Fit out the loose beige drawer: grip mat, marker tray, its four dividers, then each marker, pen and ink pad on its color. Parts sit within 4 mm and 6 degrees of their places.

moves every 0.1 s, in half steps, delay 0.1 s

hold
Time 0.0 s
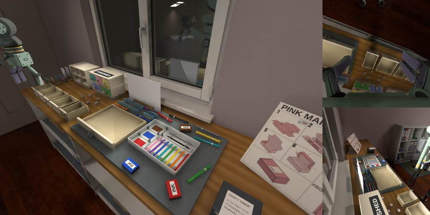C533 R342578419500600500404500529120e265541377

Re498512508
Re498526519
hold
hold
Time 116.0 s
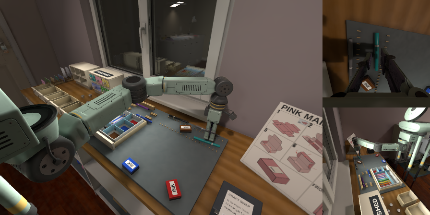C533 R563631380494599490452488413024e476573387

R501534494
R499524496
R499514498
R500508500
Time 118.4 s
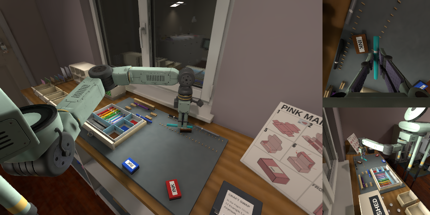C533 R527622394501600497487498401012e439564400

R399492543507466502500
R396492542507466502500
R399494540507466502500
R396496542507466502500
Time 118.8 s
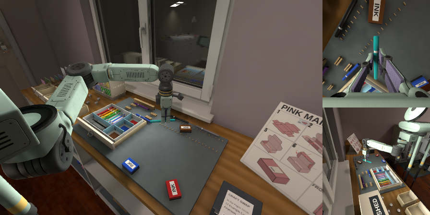C533 R506620403500600503512503401012e418562400

R398496541507466502500
R398498541508466504500
R401498541508466504500
R396500542506466505500
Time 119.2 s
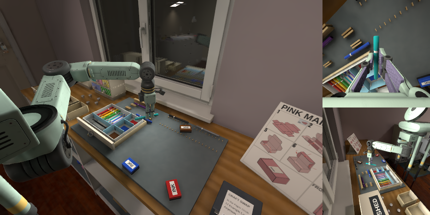C533 R481620413497600509539509408012e394558393

R396502542506466505500
R398504541506466505500e435498465
R396504542506466505500e438500462
R399506540506468505500e442498461
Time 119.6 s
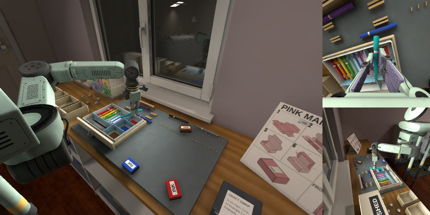C533 R462620420492599511558514419012e382557387

R399510540506468508500e453498465
R403514537506468508500
R420516531504474505500
R443514524502482503500
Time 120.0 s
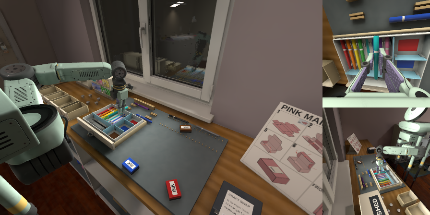C533 R440623429485598513575520437012e370558378

R470508513
R491502505501498502500
hold
R502500499
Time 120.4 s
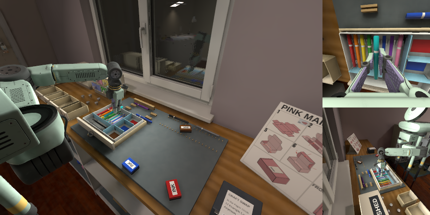C533 R436624431484598513577521440012e368558377

hold
hold
R498516501
R494532502500498500500
R492540503
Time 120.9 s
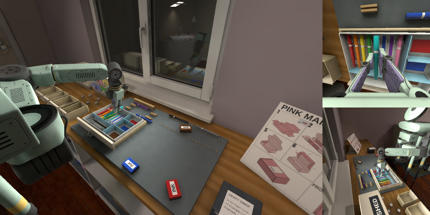C533 R436626431483598513577521440012e368559377

R494534505
R495528504
R497522502
R498514501
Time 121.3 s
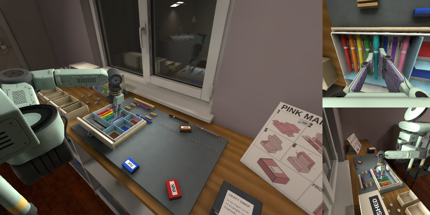C533 R434633432483598513577521440012e367562378

R498506501
R500504500
R500502500500500500510
R500500500500500500503
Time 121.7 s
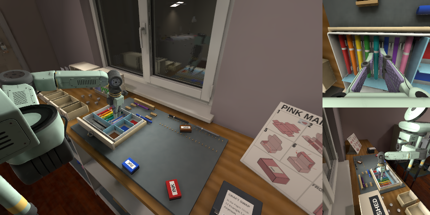C533 R434634432483598513577521440012e367563378

R500500500
hold
hold
hold
hold
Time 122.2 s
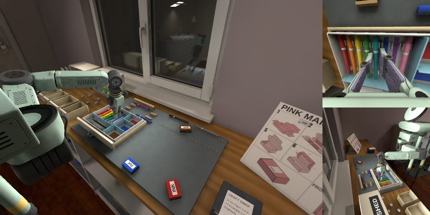C533 R434634432483598513577521440016e367563378

R503474498
R511448494
R521442494500496500500
R530456497499486498508
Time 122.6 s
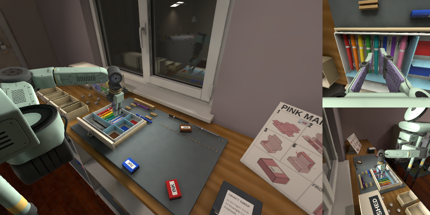C533 R436626431483598513578521441016e369559378

R538472501496466495500
R542484503497448492500
R544490504497440492500
R545494503497438492500
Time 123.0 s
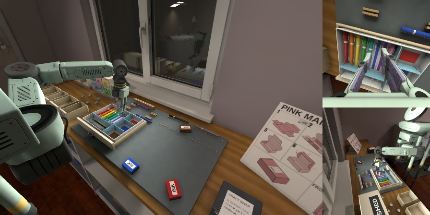C533 R445622431484599505594516469024e376557383

R546500505498438491500
R546502505501438492500
R545504506501436492500
R545506506501438492500
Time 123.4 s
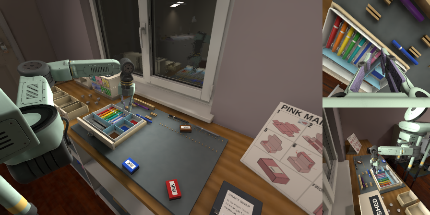C533 R454622432490599499599511513024e383557387

R546508507503438490500
R545510506504438492500e521510514
R543510507505438494500
R543512507505440494500
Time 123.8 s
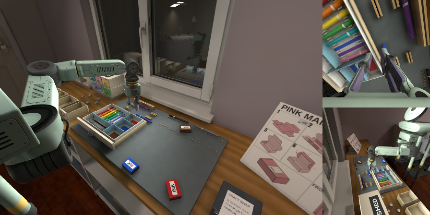C533 R463624433495600497586505551024e386558390

R540514507505448494500
R534514504504458495500
R521508504503476498500
R508502501502492499500
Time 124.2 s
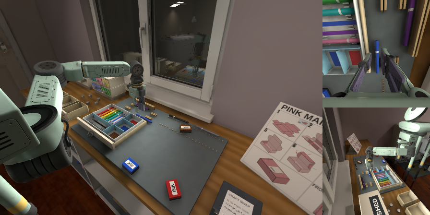C533 R470626435499600499564501577024e391558392

hold
hold
R497522500
R497544500502500499500
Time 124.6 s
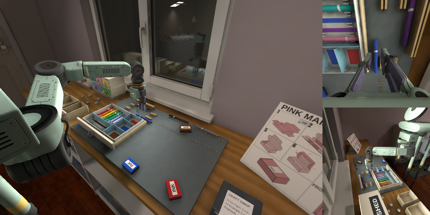C533 R471628435500600500563500578024e391559392

R498552501
R500544500
R502530499
R500514500
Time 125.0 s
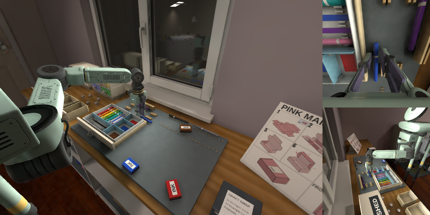C533 R471637435500600500563500578024e391563393

R500504500
hold
R500500500500500500486
hold
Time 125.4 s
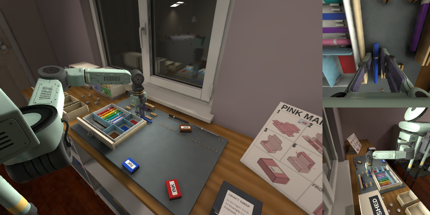C533 R471638435500600501563499578023e391563393

hold
hold
hold
hold
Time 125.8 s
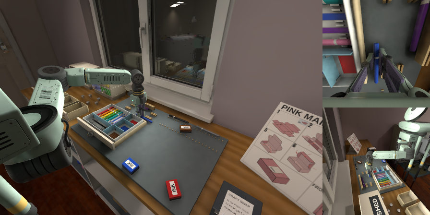C533 R471638435500600501563499578013e391563393

R500488500500500500496
R500476500
R497458500
R494446499500502500500
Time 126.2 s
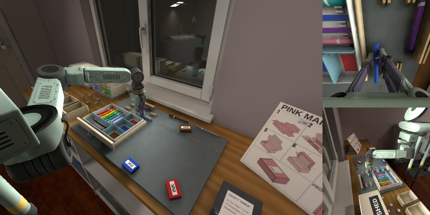C533 R470633435500600501563499578012e391561393

R484440499498512501500
R476444498498524501500
R470458498500540500500
R469470496500554500500
